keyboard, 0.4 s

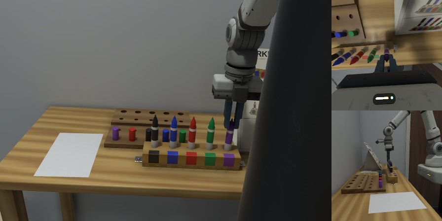R 180 344 666, 0 100 0, 100 0 -2, 13. Base. Camera 463, 2 43 90, 100 -4 0

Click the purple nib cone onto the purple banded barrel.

> r6 w1 z15
